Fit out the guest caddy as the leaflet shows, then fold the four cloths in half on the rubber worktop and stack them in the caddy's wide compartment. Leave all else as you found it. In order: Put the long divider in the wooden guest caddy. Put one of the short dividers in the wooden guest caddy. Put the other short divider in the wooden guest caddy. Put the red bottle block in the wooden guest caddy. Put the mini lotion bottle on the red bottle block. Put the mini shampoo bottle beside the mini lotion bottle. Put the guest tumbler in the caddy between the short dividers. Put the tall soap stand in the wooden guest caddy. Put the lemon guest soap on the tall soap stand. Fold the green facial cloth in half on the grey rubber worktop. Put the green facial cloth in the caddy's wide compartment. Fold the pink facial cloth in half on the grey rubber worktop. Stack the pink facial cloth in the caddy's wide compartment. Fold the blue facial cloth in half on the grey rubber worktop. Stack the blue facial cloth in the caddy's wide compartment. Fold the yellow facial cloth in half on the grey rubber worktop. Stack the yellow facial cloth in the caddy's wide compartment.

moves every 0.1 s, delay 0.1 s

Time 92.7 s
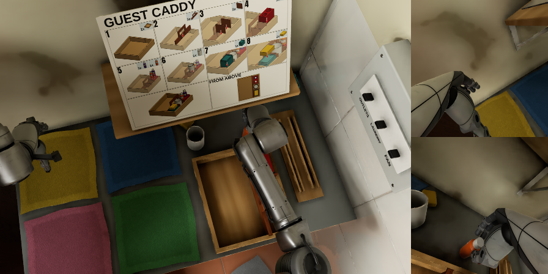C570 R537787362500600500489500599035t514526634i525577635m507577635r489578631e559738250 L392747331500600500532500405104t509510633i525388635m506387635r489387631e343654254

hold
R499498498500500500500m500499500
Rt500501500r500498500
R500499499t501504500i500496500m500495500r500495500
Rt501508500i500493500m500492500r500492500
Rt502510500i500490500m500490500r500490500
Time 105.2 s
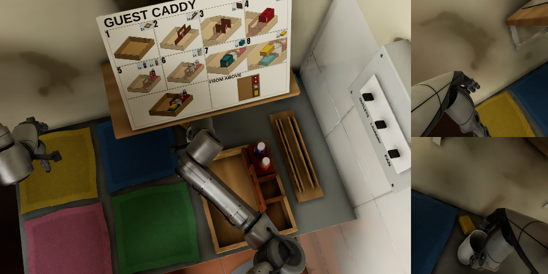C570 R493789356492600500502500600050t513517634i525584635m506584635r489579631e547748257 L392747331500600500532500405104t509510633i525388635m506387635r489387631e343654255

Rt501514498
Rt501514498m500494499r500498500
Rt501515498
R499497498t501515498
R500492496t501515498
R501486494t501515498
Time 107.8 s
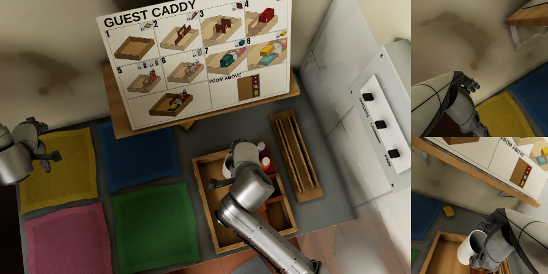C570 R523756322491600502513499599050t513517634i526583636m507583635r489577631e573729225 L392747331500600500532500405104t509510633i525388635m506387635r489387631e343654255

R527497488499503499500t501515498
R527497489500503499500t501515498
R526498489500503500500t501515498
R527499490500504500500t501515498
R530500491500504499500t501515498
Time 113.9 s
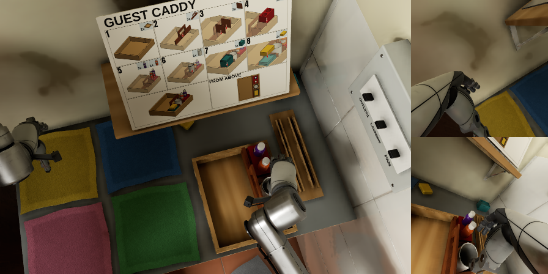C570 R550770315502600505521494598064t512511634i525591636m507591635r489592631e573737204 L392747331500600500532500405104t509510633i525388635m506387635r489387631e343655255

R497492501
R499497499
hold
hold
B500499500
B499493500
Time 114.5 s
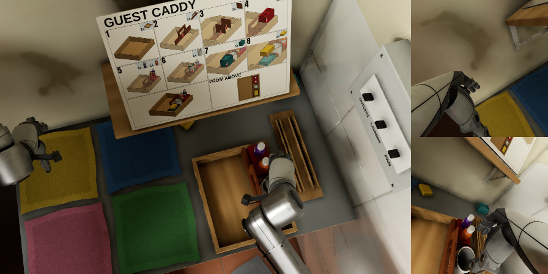C570 R550767317505600506520493598065t512511634i525591636m507592635r489592631e574736207 L392747331500600500532500405104t509510633i525388635m506387635r489387631e343654255

B498480500
B498467500
B497458500
B496453500
B496453500
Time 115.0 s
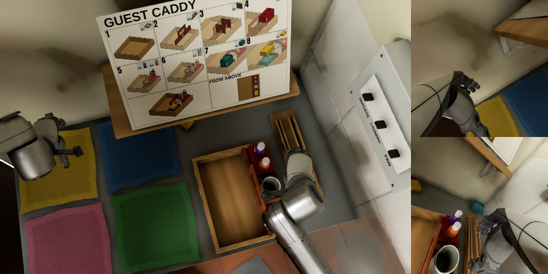C570 R568768321505600506520494598065t512511634i525591636m507592635r489592631e591736211 L411747336500600500532500405104t509510633i525388635m506387635r489387631e361655259

B497458500
B498468500
B499480500
hold
hold
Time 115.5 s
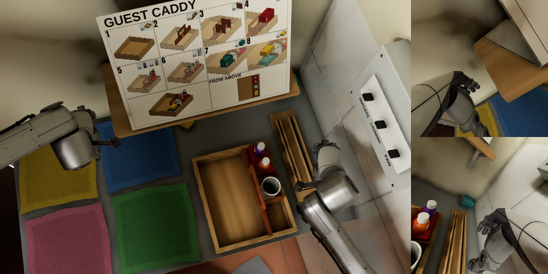C570 R583768325505600506520494598065t512511634i525591636m507592635r489592631e605736215 L425747340500600500532500405104t509510633i525388635m506387635r489387631e375654263

hold
hold
hold
hold
hold
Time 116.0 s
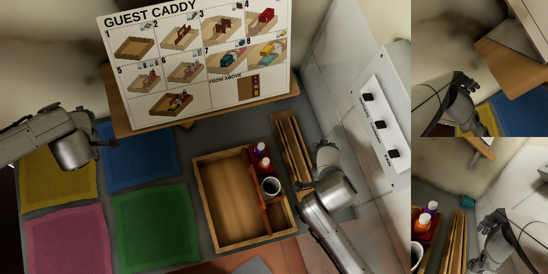C570 R582768325505600506520494598065t512511634i525591636m507592635r489592631e605736215 L425747340500600500532500405104t509510633i525388635m506387635r489387631e376655263

hold
L498499498
hold
Re501501503 Le501504501
R501499499e502503504 L500498499e500505499
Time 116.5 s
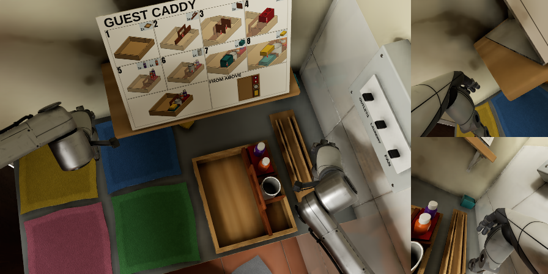C570 R582767325505600506520493598065t512511634i525591636m507592635r489592631e606736215 L425747339500600500532500405104t509510633i525388635m506387635r489387631e375655263

Re502505504 Le500506498
Re502506505 L499498498e500508498
Re503507505 Le499510497
Re503508506 Le499511497
Re503508506 Le500511497
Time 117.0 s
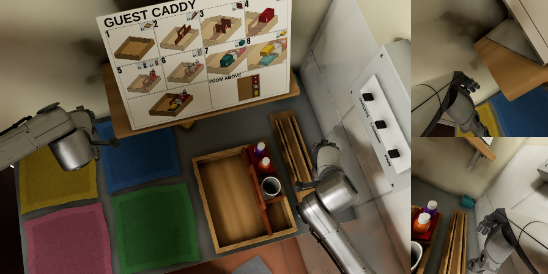C570 R582768325505600506520493598065t512511634i525591636m507592635r489592631e607739216 L424747339500600500532500405104t509510633i525388635m506387635r489387631e375657261

R499497499e503508506 Le500511496
Re503509507 Le499513496
Re503510507 Le499514496
Re503510507 Le500514496
Re503510507 Le500514496
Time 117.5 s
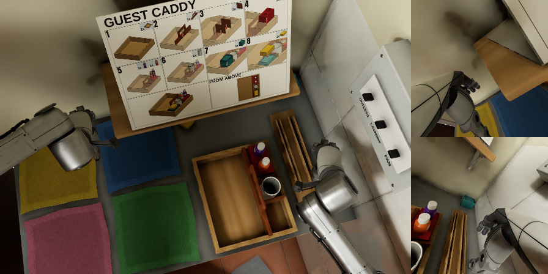C570 R582767325505600506520493598065t512511634i525591636m507592635r489592631e609745219 L425747339500600500532500405104t509510633i525388635m506387635r489387631e374664258

Re502510507 Le500514496
R500499499e502509506 Le501513497
Re502507506 Le501511498
Re501506505 Le501510499
R499499498e501505504 Le501508500
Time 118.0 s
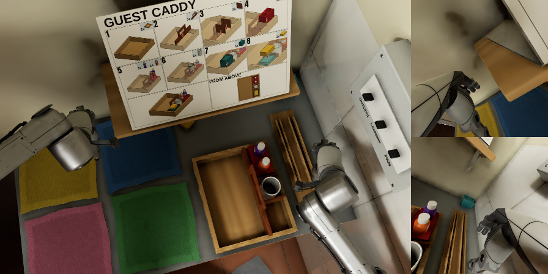C570 R582767325505600506520493598065t512511634i525591636m507592635r489592631e610749221 L425747340500600500532500405104t509510633i525388635m506387635r489387631e373669256

Re500503504 L499500498
hold
hold
R499500500
R499502505501499500500
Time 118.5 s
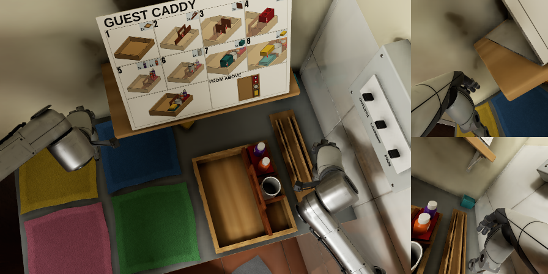C570 R582767325505600506520493598065t512511634i525591636m507592635r489592631e610751222 L424747339500600500532500405104t509510633i525388635m506387635r489387631e373671255

R499503511501497500500 L500500499
R498505518502496499500
R497507523503495499500t500499500
R497507526504494499500
R497506526504494499500
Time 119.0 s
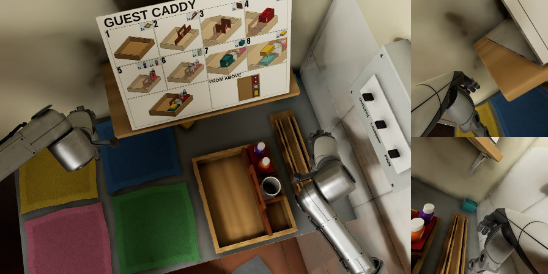C570 R581771336505599510511490599065t512510634i525591636m507592635r489592631e609750228 L425747340500600500532500405104t509510633i525388635m506387635r489387631e373671255

R496506526504494499500
R496507526504494499500i500501500m500501500
R496507526504494499500
R496506526504494499500
R495506526504493499500
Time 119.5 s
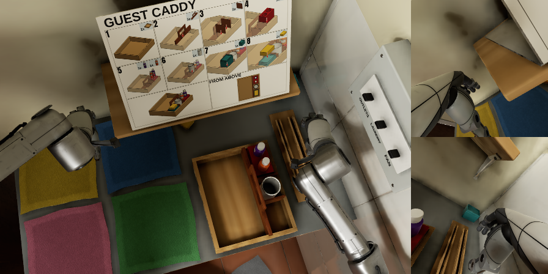C570 R579775350506599515501485599066t512510634i525592636m507592635r489592631e607750236 L425747340500600500532500405104t509510633i525388635m506387635r489387631e373671255

R495506526504493499500r500501500
R495506526504494499500
R495506526503494499500
R494505526503494500500
R494505526504495500500
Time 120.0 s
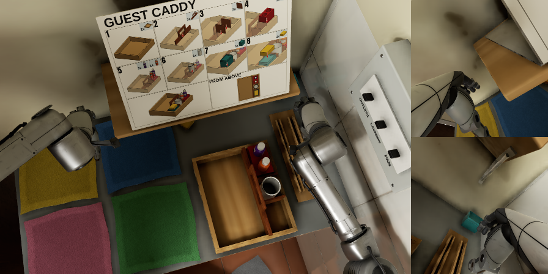C570 R577779366506598520488480597066t512510634i525592636m507592635r489593631e604751246 L425747340500600500532500405104t509510633i525388635m506387635r489387631e373671255

R494505527504495500500
R493504527503495500500
R493504527502496500500
R493504527502496500500
R492504527503496500500
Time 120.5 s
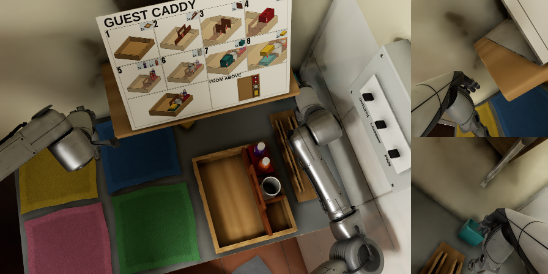C570 R574782381504597525480477595066t512510634i525592636m507592635r489593631e597754258 L425747340500600500532500405104t509510633i525388635m506387635r489387631e373671255

R492504527503496501500
R493505525502496501500
R493506525502497500500
R492510524501498499500
R492512522499499499500
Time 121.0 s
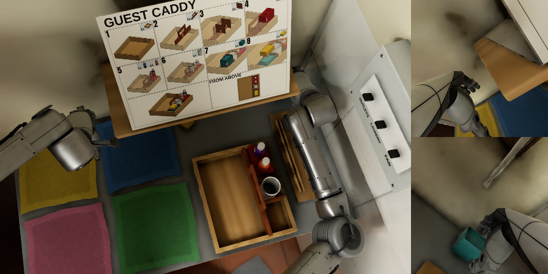C570 R571786397501596527474474593066t512510634i525592636m507592635r489593631e588756271 L425747339500600500532500405104t509510633i525388635m506387635r489387631e373671255

R494511517
R495508511499500500500
R497504505
hold
hold
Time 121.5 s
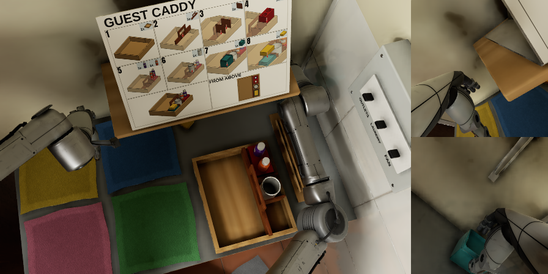C570 R569792404501597525473476593066t512510634i525592636m507592635r489593631e579757280 L425747340500600500532500405104t509510633i525388635m506387635r489387631e373671255

hold
hold
hold
R499500499497500499500
R499502500495500498500
R498503501494500498500
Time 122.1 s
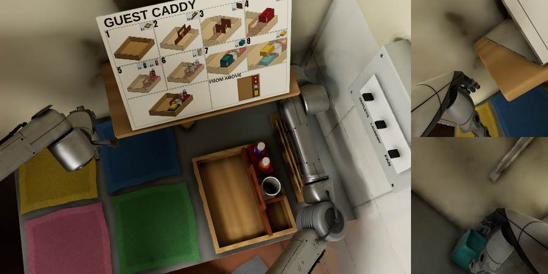C570 R569792404502597523472479594066t512510634i525592636m507592635r489593631e578756281 L425747339500600500532500405104t509510633i525388635m506387635r489387631e373671255

R498504501493500498500m500499500r500499500
R498503500493500497500i500499500
R498503500494500497500
hold
hold
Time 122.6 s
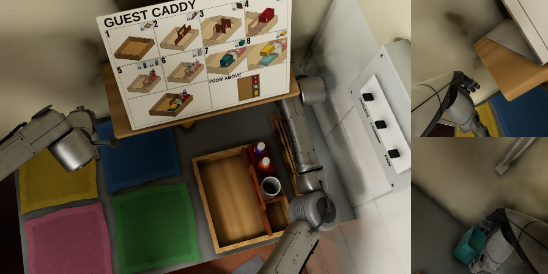C570 R568795405506599511472491596065t512510634i525592636m507590635r489592631e573753288 L425747339500600500532500405104t509510633i525388635m506387635r489387631e373671255

Rm500502500
hold
Rt500502500m500499500r500498500
Rt501505500i500496500m500495500r500495500
Rt501508500i500493500m500491500r500492500
Rt502510500i500490500m500495500r500490500
Rt500499500i500496500m500500499r500495500
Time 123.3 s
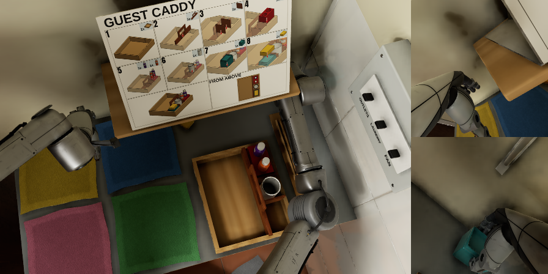C570 R568795405506599511472491596057t513514634i525588636m506586635r489588631e572753288 L425747340500600500532500405104t509510633i525388635m506387635r489387631e373671255

Rt500501500i500500499m500499500r500499500
Rt501510499i500495499m500496499r500499500
Rt502522497i499490498m500493499r500498499
Rt502528495i499486498m500491498r500496499
Rt502527495
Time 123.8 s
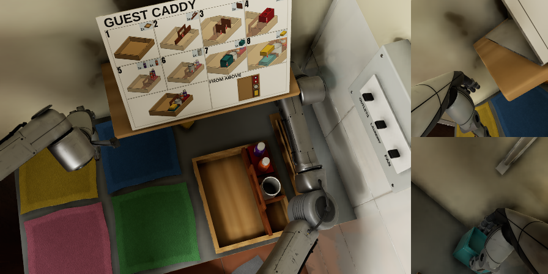C570 R568795405506599511472491596053t513515634i525584635m507585635r489585631e572753288 L425747340500600500532500405104t509510633i525388635m506387635r489387631e373671255

Rt502527495i499485498m500490498
Rt502527495
Rt502527495
Rt502527495
Rt502527495
R500498497t502527495
Rt502527495
Rt502527495
Rt502527495
Rt502527495
Rt502527495
R500496496501501501500t502527495
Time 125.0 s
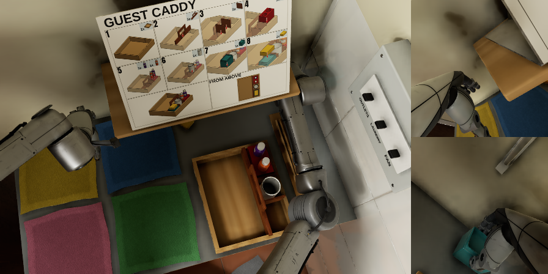C570 R569795405506599511472491596052t513515634i524584635m507584635r489585631e573753288 L425747340500600500532500405104t509510633i525388635m506387635r489387631e373671255

R501493492503501501500t502527495
R503489486504500501500t502527495
R503485480504500502500t502528495
R504483477504500502500t502528495
R503483477504500501500t502528495
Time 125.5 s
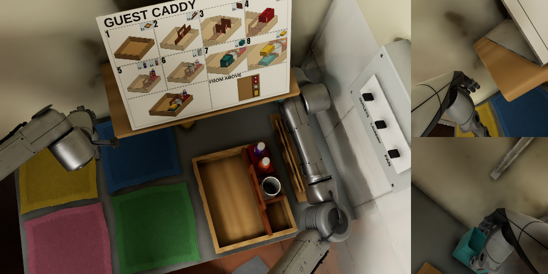C570 R570790397504598517473484595052t513515634i524584635m507584635r489585631e583754278 L425747339500600500532500405104t509510633i525388635m506387635r489387631e373671255

R502486477503500501500t502528495
R501489477t502528495
R501492476t502528495
R500494475499501500500t502528495e515493483
R500494474498501500500t502528495
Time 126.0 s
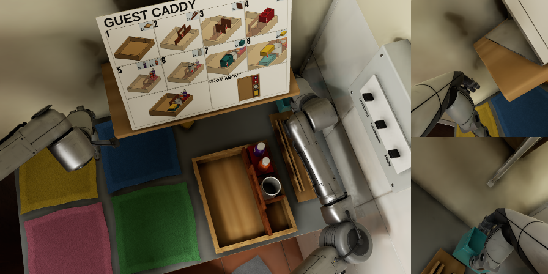C570 R571785385503598520474481595052t513515634i524584635m507584635r489585631e593752265 L425747340500600500532500405104t509510633i525388635m506387635r489387631e373671255

R499495473t502528495
R498495473499500500500t502528495
R499495474499500500500t502528495
R500496474498500500500t502528495
R500496474498501499500t501528495
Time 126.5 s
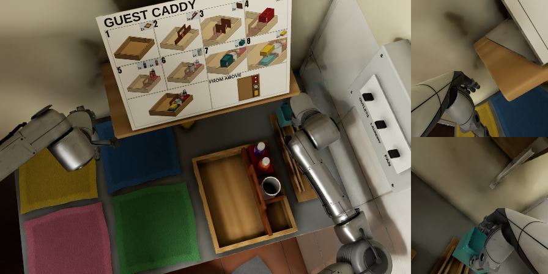C570 R571783371504598518474484595052t513515634i524584635m507584635r489585631e601748254 L425747339500600500532500405104t509510633i525388635m506387635r489387631e373671255

R500496474498501499500t501528495
R500496474498500500500t501528495
R501496475498499500500t501528495
R502496475498500499500t501528494
R502496474498500499500t501528494
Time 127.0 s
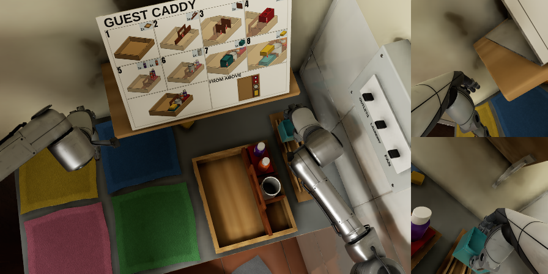C570 R571782359505599515475486596052t513515634i524584635m507584635r489585631e605745245 L425747339500600500532500405104t509510633i525388635m506387635r489387631e373671255

R501496474498500499500t501528495
R501496474498500499500t501527495
R502497474498500499500t501527495
R502498477498500500500t501528494
R501498483498500500500t501528494
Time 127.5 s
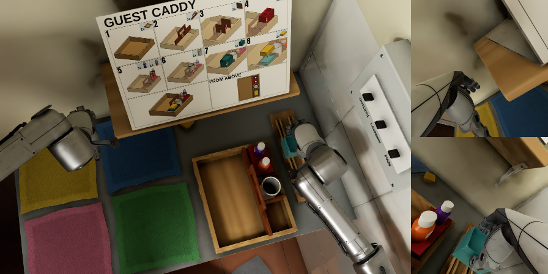C570 R572781344506599512475490596052t513515634i524584635m507584635r489585631e610744232 L425747339500600500532500405104t509510633i525388635m506387635r489387631e373671255

R500497489t501528494
Rt501527495
R500498498t501527495
Rt501527495
Rt501527494
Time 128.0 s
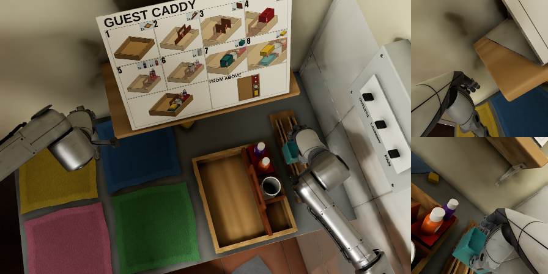C570 R573781342506599511475491596052t513515634i524584635m507584635r489585631e610744230 L425747340500600500532500405104t509510633i525388635m506387635r489387631e373671255

R500497494500499500500t501527494
R502497487500498500500t501527494m499491498
R505496479500497499500t501527495
R507494471500495500500t501527495
R506493467500494500500t501527495
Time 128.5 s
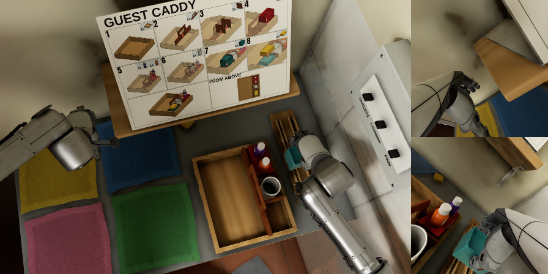C570 R575780334506599511470491595052t513515634i524584635m506584635r489585631e611745222 L425747340500600500532500405104t509510633i525388635m506387635r489387631e373671255

R505494467500494500500t501527495
R504495468499494500500t501527495
R503495469499494500500t501527495
R501495470500494500500t501528495
R500495472500494500500t501528495
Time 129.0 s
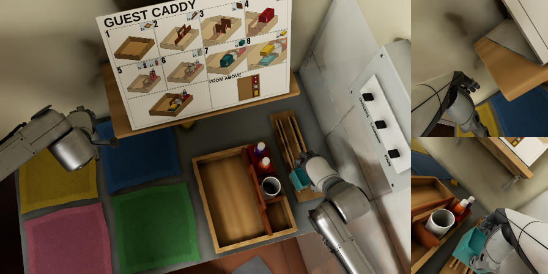C570 R577778317504599512459491591052t513515634i524584635m506584635r489585631e611748206 L425747340500600500532500405104t509510633i525388635m506387635r489387631e373671255

R499495473499493500500t501528495
R498496473499490500500t501528495
R496496473500487500500t501528494
R494496473500486500500t501528494
R492496474499485500500t501528494
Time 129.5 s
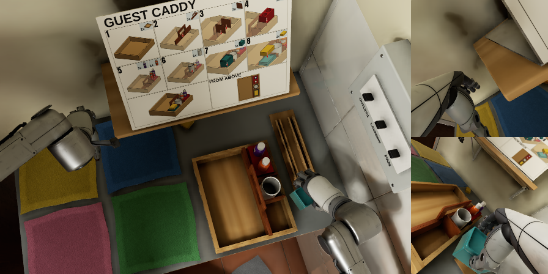C570 R575776302502599513442491581052t513515634i524584635m506584635r489585631e610749194 L425747339500600500532500405104t509510633i525388635m506387635r489387631e373671255

R491497476499485500500t500527495
R490498480499485500500t500527495
R489498484499486500500t500527495
R488498487499486500500t500527494
R488498488500485500500t500527494e502495503
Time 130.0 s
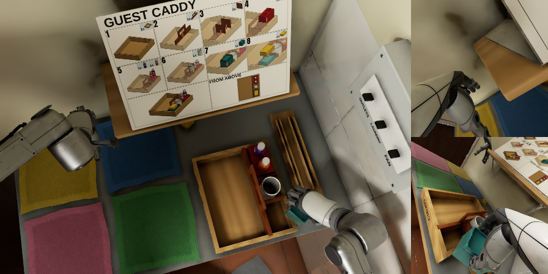C570 R571776293499599512424492564052t513515634i524584635m506584635r489585631e609749190 L425747339500600500532500405104t509510633i525388635m506387635r489387631e373672255

R488498489500485500500t500527494e502496505
R488498490500486501500t500527495
R488499491499486501500t500527495
R489499492499485500500t500527495
R491498494500485500500t500527495
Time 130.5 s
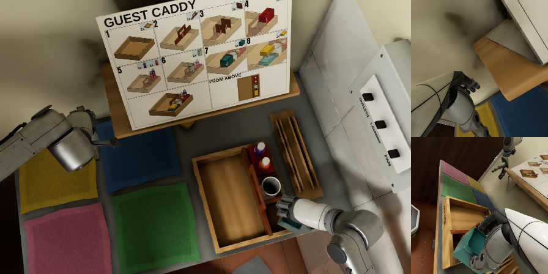C570 R564776288495599511408491538052t513515634i524584635m506584635r489585631e610748194 L425747339500600500532500405104t509510633i525388635m506387635r489387631e373671255

R494498496500486500500t500527495
R495498497500486500500t500528495
R496498497500486500500t500528495
R497498498500486500500t500528495
R497499499500486500500t500528494m500491498
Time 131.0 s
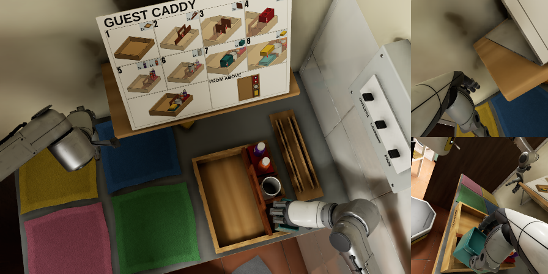C570 R561776287493599510401491514052t513515634i524584635m506584635r489585631e611748199 L425747340500600500532500405104t509510633i525388635m506387635r489387631e373671255

R496499499500486500500t500528494
R497498500500486500500t500528494e502492519
R497498501500486500500t500527494
R497498501500486500500t499527494
R497498501500487499500t499527494
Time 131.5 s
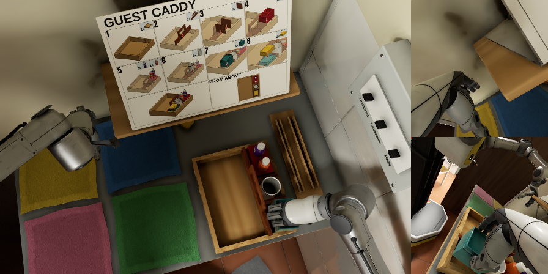C570 R560776287490599508401491487052t513515634i524584635m506584635r489585631e612745208 L425747339500600500532500405104t509510633i525388635m506387635r489387631e373671255

R499499501500491499500t499527495
R499499500500494500500t499527495
R499498499t499527495
Rt499527495
R499498499t499528495
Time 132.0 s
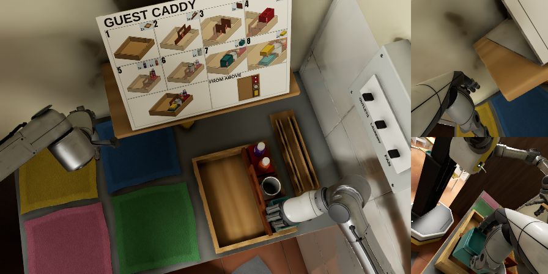C570 R559776288489599506404491474052t513515634i524584635m506584635r489585631e612743214 L425747339500600500532500405104t509510633i525388635m506387635r489387631e373671255

Rt499528494
Rt499528494
Rt499528494
R499499499t499527494
Rt499527494
Rt499527495
Rt499527495
Rt499527495
Rt499528495
R499501499t499528494
R498504499t499528494
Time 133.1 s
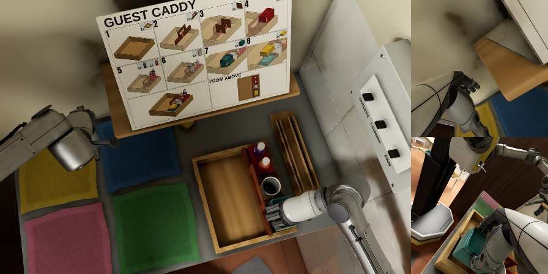C570 R559776289489599506404491474052t513515634i524584635m506584635r489585631e612743214 L425747339500600500532500405104t509510633i525388635m506387635r489387631e373671255

R497506499t499528494
R498508499t499527494e500500501
R499510498t499527494
R499510498t498527494
R499510499t498527495
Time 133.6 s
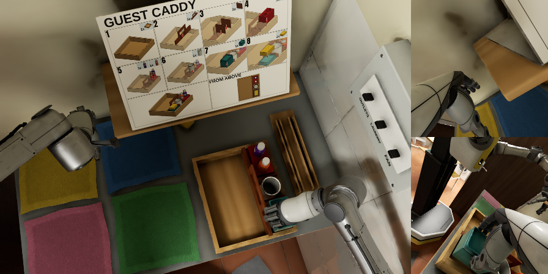C570 R558781289489599506404491474052t513515634i524584635m506584635r489585631e612744214 L425747340500600500532500405104t509510633i525388635m506387635r489387631e373671255

R500510499t498527495
R500510498t498527495
R499510498t498528495
R499510499t498528494
R499510499t498528494
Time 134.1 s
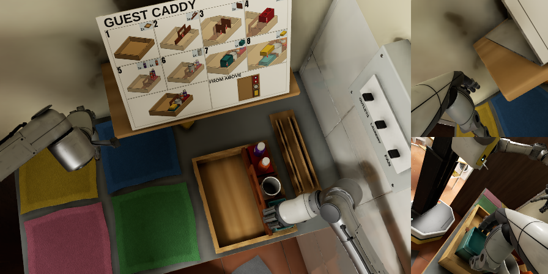C570 R558788289489599506404491474052t513515634i524584635m506584635r489585631e612747213 L425747339500600500532500405104t509510633i525388635m506387635r489387631e373671255

R500508499t498528494
R500505498t498528494
R499502498t498527495
Rt498527495
Rt498527495
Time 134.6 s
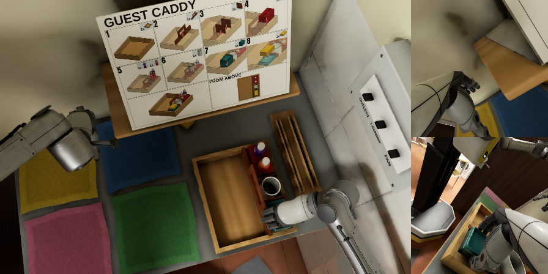C570 R558791289490599506404492474052t513515634i524584635m506584635r489585631e611748213 L424747339500600500532500405104t509510633i525388635m506387635r489387631e373671255

Rt498527495
Rt498527495
Rt498527495
R500501499t498521497i500490499m500493499r500497500
R500500499t499507500i500496500m500498500r500499500
Rt500499500i500501500m500501500r500501500e500499502
hold
R500500498t500499500r500501500
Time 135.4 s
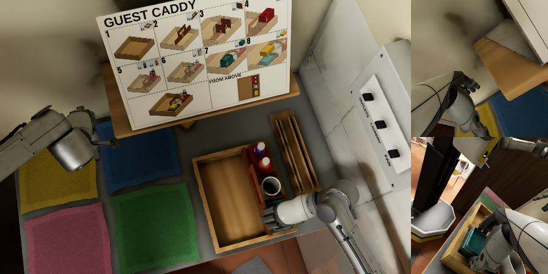C570 R558791289490599506404492474055t513514634i525586636m506586636r489586631e611747213 L425747339500600500532500405104t509510633i525388635m506387635r489387631e373671255

Rt500498500i499500500m500500499r500501500
Rt499497500i500502500m500502500r500502500
Rt499495500i500503500m500504500r500503500
Rt499494500i500503500
Rt499493500m500501500
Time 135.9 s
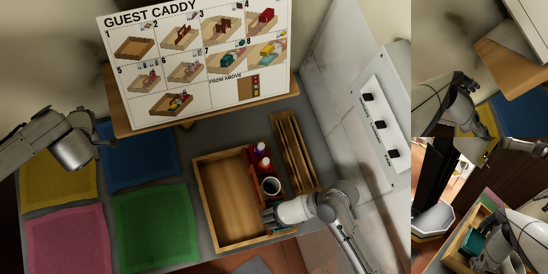C570 R558791289490599506404492474060t512513634i524589636m506590636r488589631e612747213 L425747339500600500532500405104t509510633i525388635m506387635r489387631e373671255

Rt499493500m500501500r500501500
Rt499493500i500502500m500502500r500503500
R500500499
Rt499496500
Rt500501500
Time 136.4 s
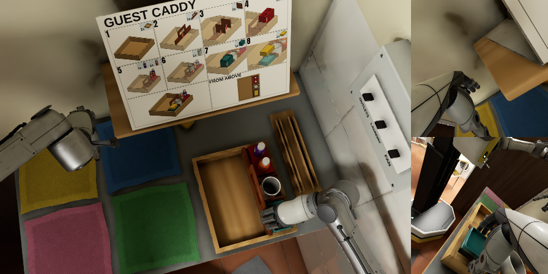C570 R558791289490599506404492474069t511506634i524591636m506591635r488592631e612747213 L425747339500600500532500405104t509510633i525388635m506387635r489387631e373671255

R499498498t501504500
Rt501505500
hold
hold
R499489499
R499478498
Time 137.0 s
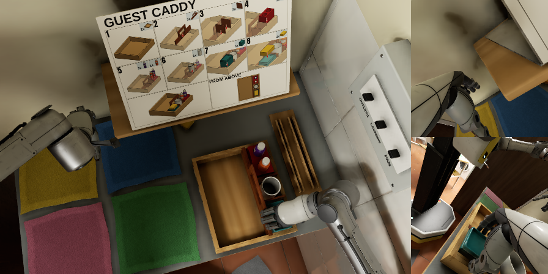C570 R558791289489599506404491474066t512509634i524591636m506592635r488592631e612747213 L425747340500600500532500405104t509510633i525388635m506387635r489387631e373671255

R499471498499501499500
R496467499498502498500e503482508
R484466502495505496500e503473517
R472470504492508494500t500499500i501501500
R466479507492509494500
